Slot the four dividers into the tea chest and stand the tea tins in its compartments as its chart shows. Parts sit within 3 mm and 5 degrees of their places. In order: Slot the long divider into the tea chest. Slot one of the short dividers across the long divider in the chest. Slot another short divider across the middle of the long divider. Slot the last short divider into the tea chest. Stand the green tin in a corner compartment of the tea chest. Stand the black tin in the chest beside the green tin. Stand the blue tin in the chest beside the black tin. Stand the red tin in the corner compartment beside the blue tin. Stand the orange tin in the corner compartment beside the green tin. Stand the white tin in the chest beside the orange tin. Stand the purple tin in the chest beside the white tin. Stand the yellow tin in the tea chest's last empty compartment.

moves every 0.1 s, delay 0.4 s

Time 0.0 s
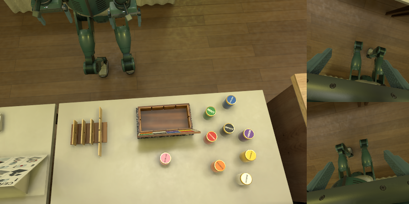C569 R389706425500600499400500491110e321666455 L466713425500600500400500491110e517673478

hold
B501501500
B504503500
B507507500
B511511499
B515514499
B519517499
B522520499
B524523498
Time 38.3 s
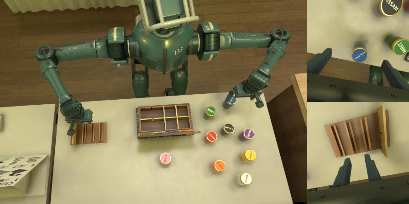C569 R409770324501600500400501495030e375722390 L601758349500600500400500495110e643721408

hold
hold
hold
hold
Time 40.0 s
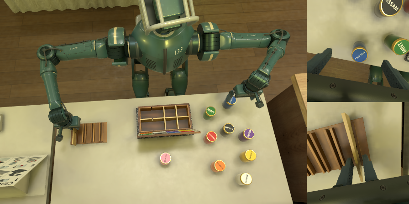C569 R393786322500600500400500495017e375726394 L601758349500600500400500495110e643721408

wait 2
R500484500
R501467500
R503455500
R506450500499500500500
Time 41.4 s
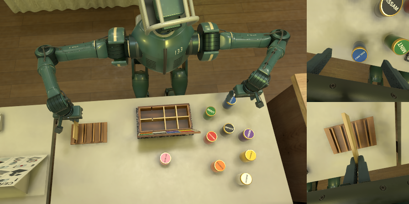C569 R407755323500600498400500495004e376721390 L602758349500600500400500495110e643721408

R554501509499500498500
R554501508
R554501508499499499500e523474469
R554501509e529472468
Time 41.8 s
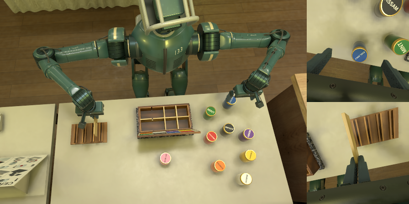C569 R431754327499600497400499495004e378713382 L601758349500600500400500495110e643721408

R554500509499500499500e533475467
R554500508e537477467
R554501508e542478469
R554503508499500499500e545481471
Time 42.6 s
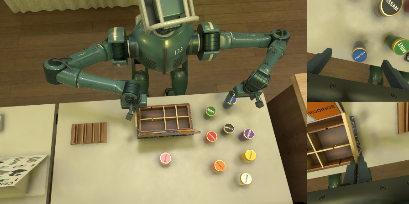C569 R478754334500600495400499495004e403692354 L601758349500600500400500495110e643721408

R503517500
R501508499
hold
hold
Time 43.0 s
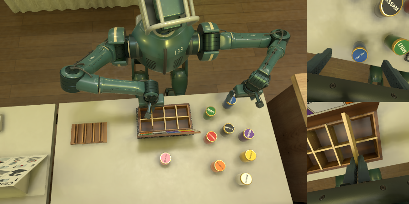C569 R494762336500600494400499495004e421689344 L602758349500600500400500495110e643721408

R500500500
hold
R500501500
R500504499
R500508498
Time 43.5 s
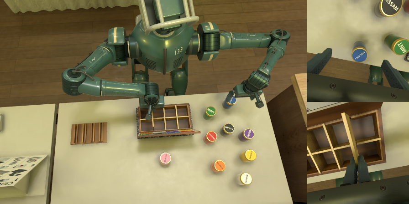C569 R495765336500600494400500495004e422691342 L602758349500600500400500495110e643721408

R500508499
R500507500
R500506500
R500505500
R500503501
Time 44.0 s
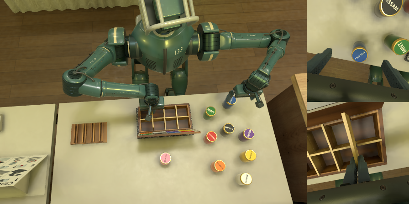C569 R494768336500600494400500495004e422692341 L601758349500600500400500495110e643721408

R500502502501500500500
R500502501502500500500
R500501500504500500500
R499501499504500500500
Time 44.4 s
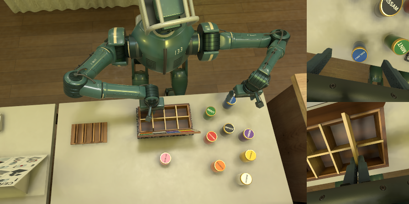C569 R495770336500600494400500495004e423693341 L601758349500600500400500495110e643722408

R500501499503500500500
hold
hold
hold
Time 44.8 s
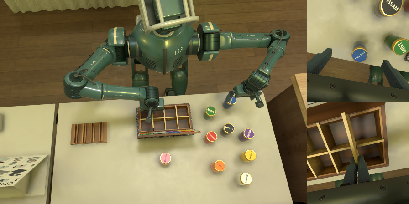C569 R495771336501600498400500495004e422694340 L602758349500600500400500495110e643722408

R500507500
R500514500
R500517500e504505496
R500517500e504504496
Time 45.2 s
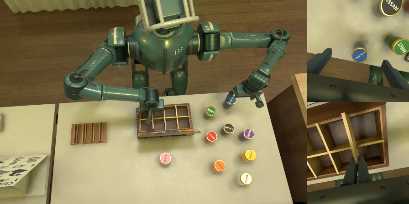C569 R495771336500600500400500495004e422695340 L602758349500600500400500495110e643722408

R500516500
R500513500
R500508500
hold
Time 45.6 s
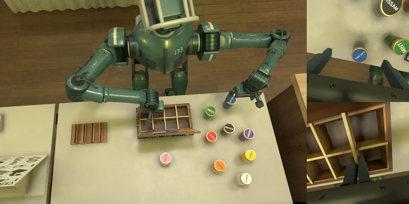C569 R495777336500600500400500495004e423697338 L601758349500600500400500495110e643721408

hold
R500500500
hold
hold
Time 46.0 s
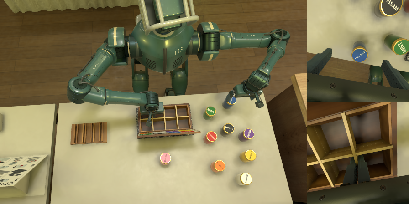C569 R494781336500600500400500495004e424699337 L601758349500600500400500495110e643721408

hold
R500500500500500500514
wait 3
R500499500 L499500500500500500494
R500489500 L492501498500497500500
R499477499500500500511 L483502494498492500488
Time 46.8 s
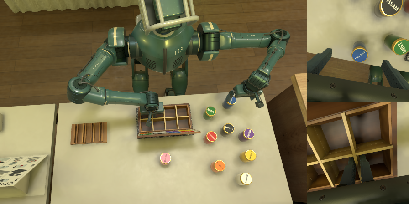C569 R494781336500600500400500495016e424699337 L601758349500600500400500495110e643721408

R487471500500501500500 L477503491497488499500
R472470500500502500517 L474504490496486499493
R461475500500503500500 L472504490495484499500
R456482500500504500500e458500530 L472504490495484499493
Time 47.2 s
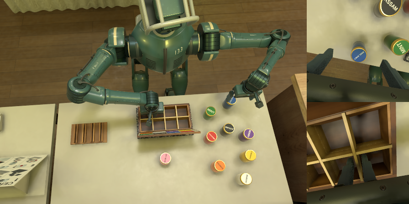C569 R495779336501600500400500495018e424698337 L600758348500600500400500493104e643720407

R453486500500504501500e456503534 L473505489496484499500
R453488501500504501500e458510535 L473507489496483499495e489481471
R453490501500505500500e460516537 L474508490496484498500
R452490500500505500500e464519539 L475509491496484498500
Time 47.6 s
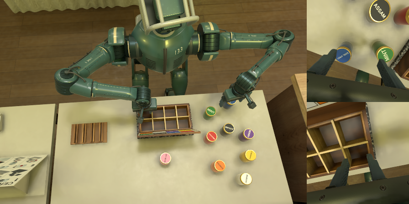C569 R484767336501600500400501497039e411695346 L589760344502600494404501472091e641712399

R451490500500504501500e468522539 L480512493496487498500
R451491500501504501500e473524538 L487514495497491499500
R452491499501504501500 L493509497499495500500
R452492499500504501500
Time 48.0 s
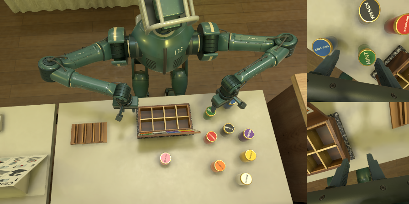C569 R463761336501600499400501504039e392699362 L577763340507599489414501449079e636702387

R451495500500504501500 L500500500
R452497500500504501500
R461503499500504501500
R472509499
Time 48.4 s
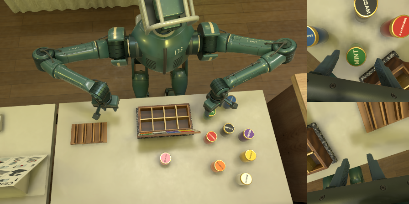C569 R441757337501600500401501511039e380710380 L570768338511599487422500437079e630698378

R485508499
hold
hold
R500500500
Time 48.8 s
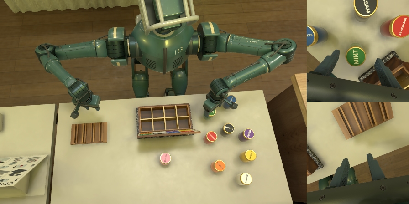C569 R421756338501600500401501516039e375722393 L570768338511599487422500437079e630698378

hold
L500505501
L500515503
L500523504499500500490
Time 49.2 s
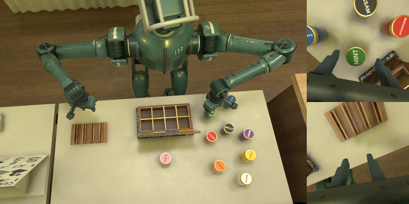C569 R418758338501600500401501517039e374724396 L570768338511599487422500437079e630698378

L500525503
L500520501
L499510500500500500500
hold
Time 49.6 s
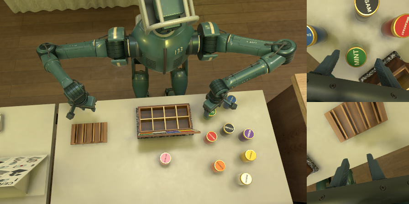C569 R418758338500600500401500517039e374724396 L570771338511599487422500437079e631699377

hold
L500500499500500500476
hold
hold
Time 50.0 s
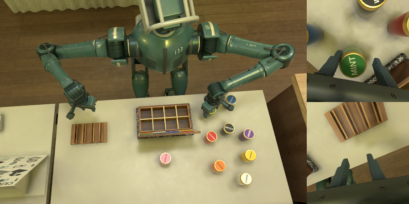C569 R418758338500600500401500517039e374724396 L570779339511598487422500437069e630702375

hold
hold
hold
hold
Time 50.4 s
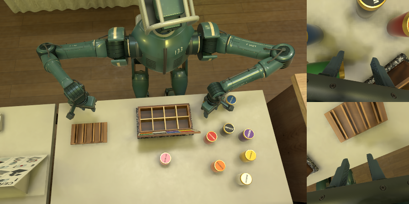C569 R418758338500600500401500517039e374724396 L570779339511598487422500437055e630702374

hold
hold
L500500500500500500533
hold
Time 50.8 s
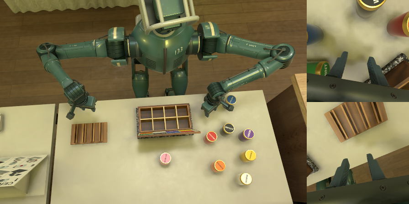C569 R418758338500600500401500517039e374724396 L570779339511598487422500437045e630702374

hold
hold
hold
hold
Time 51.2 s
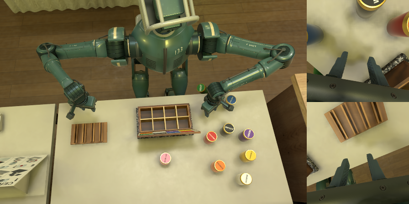C569 R418758338500600500401500517039e374724396 L570779339511598487422500437046e630702374

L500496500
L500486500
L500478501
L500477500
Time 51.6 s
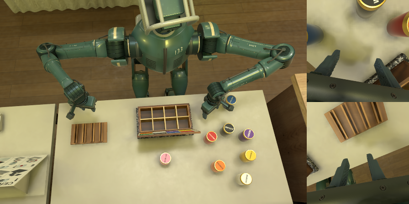C569 R418758338500600500401500517039e374724396 L570779339511598487422500437078e630702374

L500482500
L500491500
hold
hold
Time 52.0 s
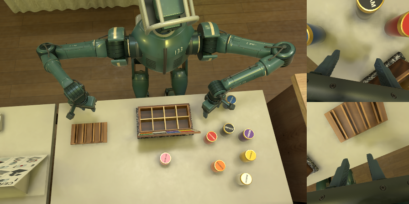C569 R418758338500600500401500517039e374724396 L570773339511598486422500437078e631701376

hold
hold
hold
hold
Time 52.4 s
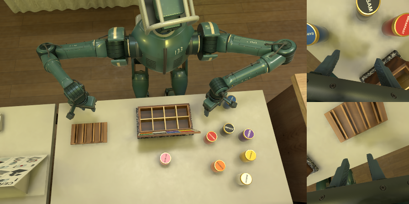C569 R418758338500600500401500517039e374724396 L570769339511598487422500437078e631699378

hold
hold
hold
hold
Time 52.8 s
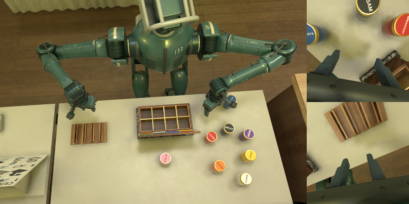C569 R418758338500600500401500517039e374724396 L570769339511598486422500437078e631699378

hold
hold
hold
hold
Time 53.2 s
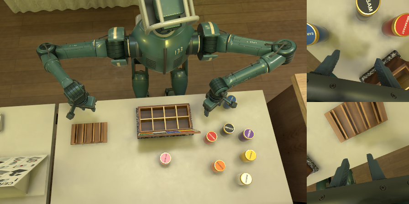C569 R418758338500600500401500517039e374724396 L570769339511598487422500437078e631699378

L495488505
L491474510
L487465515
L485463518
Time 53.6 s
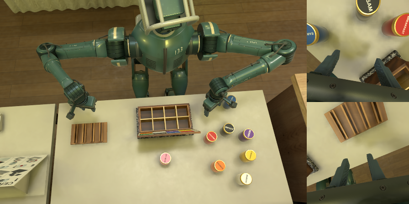C569 R418758338500600500401500517039e374724396 L570769339511598487422500437078e631699378

L486473516
L489487513
L495496507
L499499502
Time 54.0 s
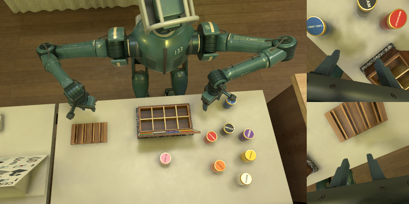C569 R418758338500600500401500517039e374724396 L566757344511598486422500437078e630695379

hold
hold
hold
B499501499
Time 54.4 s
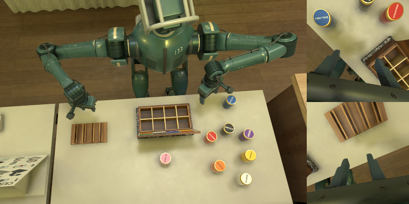C569 R418758338500600500401500517039e374724396 L562751349511598486422500437078e627690379

B496504498
B493508496
B490511495
B488513494
B486516492
B483518490
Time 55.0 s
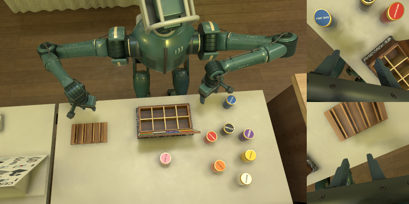C569 R418758339500600500402500517039e375724397 L563751350511598487422500437078e628690380

B481521489
B479524488
B477526487
B474528486
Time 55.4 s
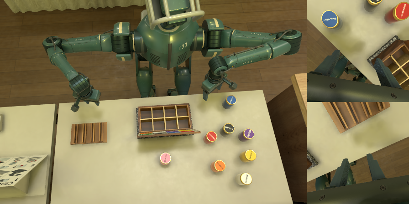C569 R423758347500600500402500520039e380724405 L568751354511598486421500439078e633690383

B472530485
B471532484
B470534483
B469535482
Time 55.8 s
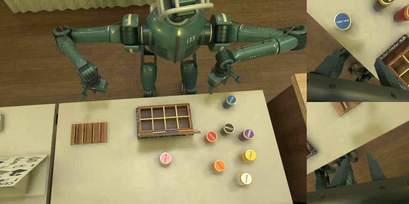C569 R430758361500600500403500523039e390724419 L575751363510598486418500442078e641690388

B468537481
B467538481
B466538481
B465538481
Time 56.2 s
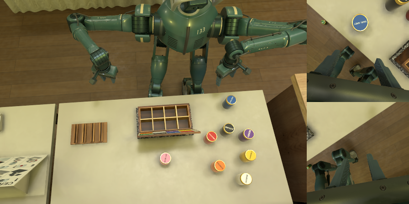C569 R441758379500600500404500528039e403724439 L586751373510598485416500446078e653690395

B465539480
B465540480
B465539480
B466538481
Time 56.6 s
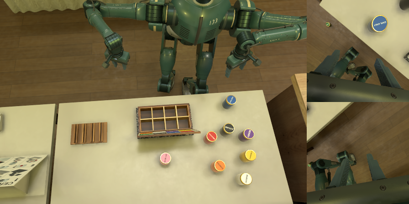C569 R455758399500600500406500534039e420724460 L600751384509598485413500452078e667690402

B466538481
B467538481
B468536482
B469535483
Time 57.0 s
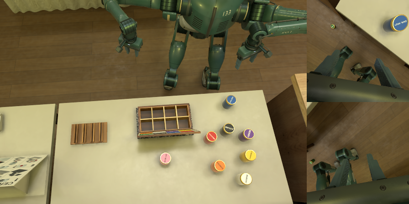C569 R471758418500600500408500540039e440724482 L614751395508598484410500457078e683690409

B470533483
B471532484
B473530485
B475528486
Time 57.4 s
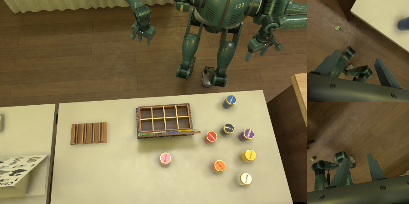C569 R487758436500600500411500545039e460724502 L628751404507598484407500462078e698690414

B477525487
B479523488
B482521489
B484518491
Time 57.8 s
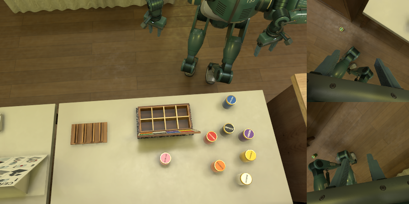C569 R501758450500600500413500549039e478724517 L641751412506598483406500467078e711690418

B486515493
B488512494
B491510495
B494507496
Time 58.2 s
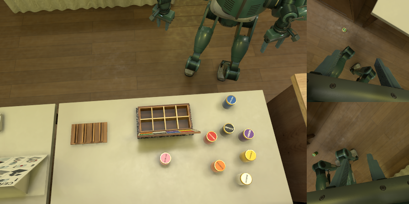C569 R511758460500600500415500552039e492724529 L650751416505598483404500470078e721690421

B497504498
hold
hold
L501513492
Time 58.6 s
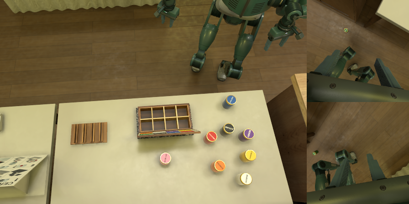C569 R517758465500600500416500554039e499724534 L655751419505598483404500472078e726690422

L503528484
L505539480
L506544479
L508547480e502522492
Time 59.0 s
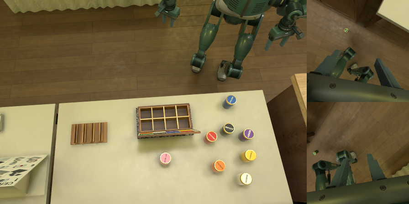C569 R518758465500600500416500554039e501724535 L655752419505598483404500472078e727690422

L510549483
L512549488e507530495
L514550492e509537497
L516550496e510535501
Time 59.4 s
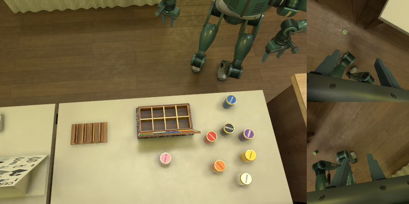C569 R518758465500600500416500554039e500724535 L657770410505599484404500472078e728699418

L517549500e512533505
L519548504e512533508
Re500499500 L520547507499500499500e512532510
L521546510498502499500e510528511
